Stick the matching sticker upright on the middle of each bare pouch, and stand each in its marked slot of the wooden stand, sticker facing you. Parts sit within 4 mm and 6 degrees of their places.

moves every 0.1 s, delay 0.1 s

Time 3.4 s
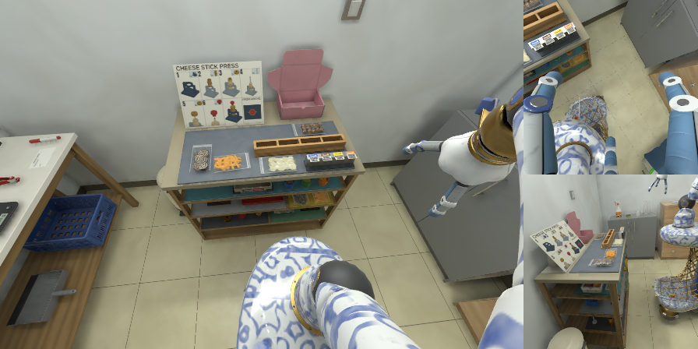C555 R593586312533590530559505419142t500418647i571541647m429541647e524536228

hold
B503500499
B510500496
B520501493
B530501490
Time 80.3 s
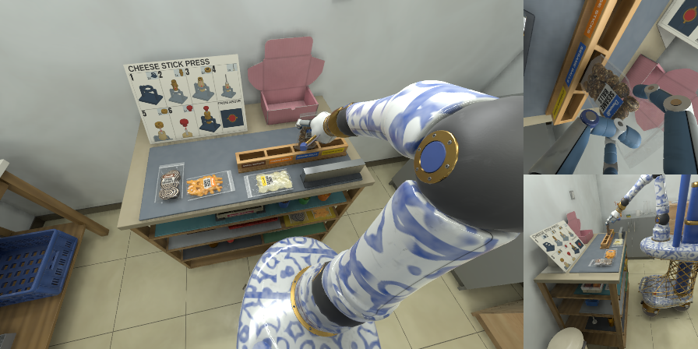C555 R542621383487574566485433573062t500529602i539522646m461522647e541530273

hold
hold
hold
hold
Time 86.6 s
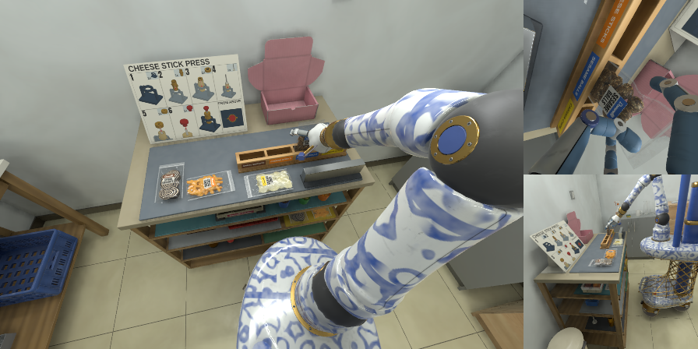C555 R542631381487575565485434573093t500527598i560534646m442534646e548531278

R506484469t500501502
R507476459499500500500
R490475460496500499500t500499498
R467479468491501497500e432507464
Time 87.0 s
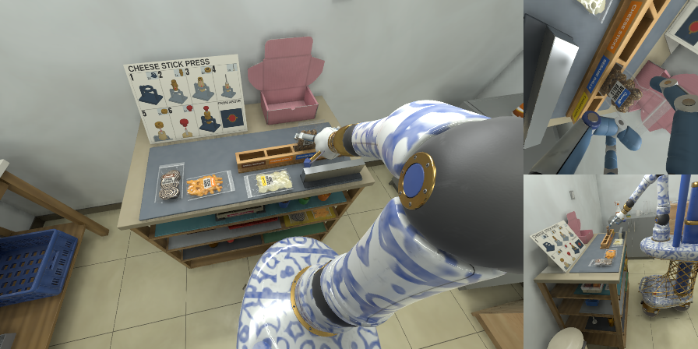C555 R544624368487575565485434573093t500528600i560534646m442534646e535529267

R448488479487501496500e436513476
R439495486484501497500e444516488
R435499490483500499500e456516496
R434500492484499501500e467513501
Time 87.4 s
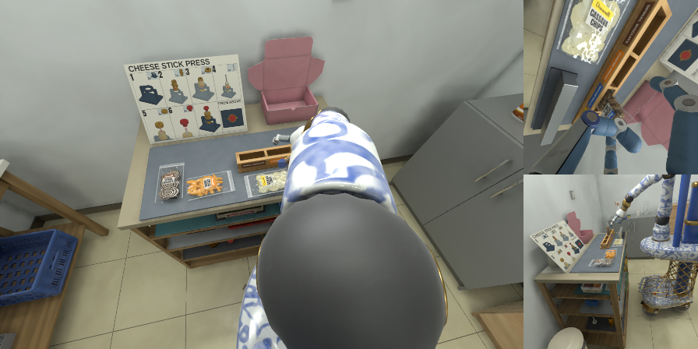C555 R519620359491587548483451586093t500527597i560534646m442534646e505535256

R434501493488499504500e478510502
R435502494491499506500e485507501
R434502494494498507500t500501501e487507500
R434502494496498507500e487507498
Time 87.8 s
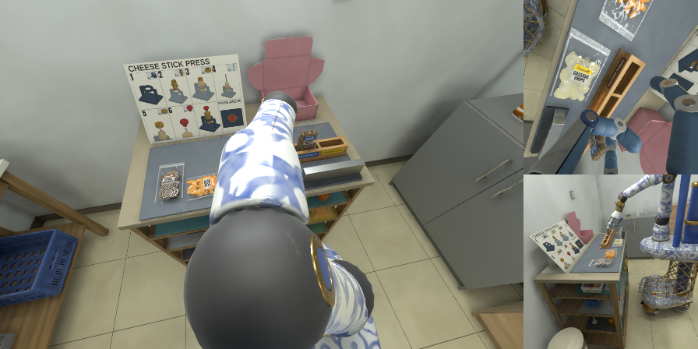C555 R495621356486592536484462591093t500527597i560534646m442534646e497538256

R433503493497499507500t500501502e486508498
R433504494498499507500e483510499
R432505494498499505500e478515499
R432506495498499502500t500499498e473521500
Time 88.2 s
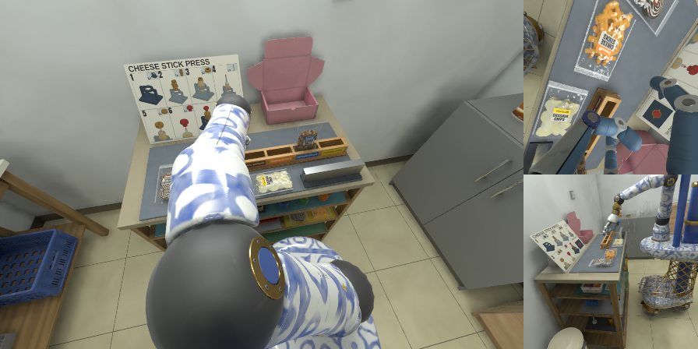C555 R464623353478592531486465593093t500528600i560534646m442534646e487545255

R432507495497500498500e467528502
R432509495496501495500t500499498e462534506
R432512494495501492500
R433517495494501490500
